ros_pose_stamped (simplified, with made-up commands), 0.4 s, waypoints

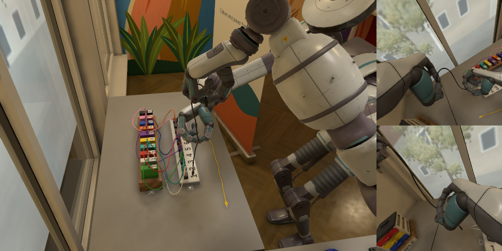R 682 289 292, -2 88 -48, 100 3 1, 0, tips 26 49 134, 30 64 136, 9 56 78. L 678 357 483, -1 -1 -100, -100 4 1, 0, tips 24 -46 133, 28 -68 135, 9 -56 79. Base. Camera 811 942 880, -12 -78 -61, -99 15 0
right_pose: {position: {x: 0.6822, y: 0.2888, z: 0.2917}, orientation: {x: -0.597, y: -0.618, z: -0.360, w: 0.363}}
right_gripper: {position: 0.0000}
right_thumb: {thumb_x: 0.0257, thumb_y: 0.0487, thumb_z: 0.1340}
right_index: {index_x: 0.0301, index_y: 0.0645, index_z: 0.1358}
right_middle: {middle_x: 0.0088, middle_y: 0.0561, middle_z: 0.0784}
left_pose: {position: {x: 0.6778, y: 0.3568, z: 0.4828}, orientation: {x: 0.694, y: -0.720, z: 0.003, w: 0.008}}
left_gripper: {position: 0.0000}
left_thumb: {thumb_x: 0.0241, thumb_y: -0.0457, thumb_z: 0.1329}
left_index: {index_x: 0.0275, index_y: -0.0679, index_z: 0.1355}
left_middle: {middle_x: 0.0090, middle_y: -0.0557, middle_z: 0.0786}
base: {forward: 0.0000, left: 0.0000, turn_left: 0.000}

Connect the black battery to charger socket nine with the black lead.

right_pose: {position: {x: 0.6811, y: 0.2985, z: 0.2853}, orientation: {x: -0.593, y: -0.601, z: -0.381, w: 0.377}}
right_thumb: {thumb_x: 0.0254, thumb_y: 0.0597, thumb_z: 0.1279}
right_index: {index_x: 0.0301, index_y: 0.0551, index_z: 0.1304}
right_middle: {middle_x: 0.0088, middle_y: 0.0561, middle_z: 0.0783}
left_pose: {position: {x: 0.6781, y: 0.3510, z: 0.4928}, orientation: {x: 0.706, y: -0.708, z: 0.001, w: -0.002}}
left_gripper: {position: 0.0003}
left_thumb: {thumb_x: 0.0281, thumb_y: -0.0685, thumb_z: 0.1187}
left_index: {index_x: 0.0324, index_y: -0.0461, index_z: 0.1202}
left_middle: {middle_x: 0.0090, middle_y: -0.0557, middle_z: 0.0785}
base: {forward: 0.0000, left: -0.0001, turn_left: 0.000}
